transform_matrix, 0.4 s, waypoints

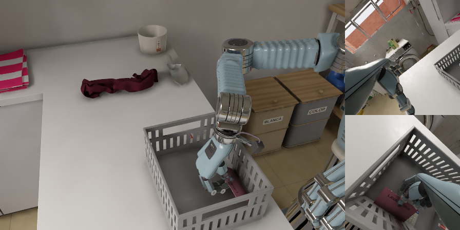R 517 -36 870, -67 1 -74, 74 -1 -67, 0, tips 16 77 125, 26 90 127, 7 91 127, -9 62 63, -21 61 55. L 495 246 1175, 0 0 -100, -100 0 0, 108, tips 16 -23 126, 25 -155 127, 6 -155 127, -11 -156 122, -28 -156 103. Camera 805 397 1523, -23 -73 -64, -95 30 0
right matrix: 0.012 0.741 -0.671 0.517 1.000 -0.006 0.011 -0.036 0.004 -0.671 -0.741 0.870; gripper: 0.000; thumb: 0.016 0.077 0.125; index: 0.026 0.090 0.127; middle: 0.007 0.091 0.127; ring: -0.009 0.062 0.063; little: -0.021 0.061 0.055
left matrix: 0.001 -1.000 -0.004 0.495 -1.000 -0.001 -0.001 0.246 0.001 0.004 -1.000 1.175; gripper: 0.108; thumb: 0.016 -0.023 0.126; index: 0.025 -0.155 0.127; middle: 0.006 -0.155 0.127; ring: -0.011 -0.156 0.122; little: -0.028 -0.156 0.103

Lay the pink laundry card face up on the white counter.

right matrix: 0.013 0.741 -0.671 0.517 1.000 -0.006 0.012 -0.036 0.004 -0.672 -0.741 0.872; thumb: 0.017 0.084 0.123; index: 0.024 0.086 0.126; middle: 0.007 0.087 0.125; ring: -0.010 0.063 0.059; little: -0.021 0.062 0.051
left matrix: 0.001 -1.000 -0.001 0.496 -1.000 -0.001 0.000 0.245 0.000 0.001 -1.000 1.175
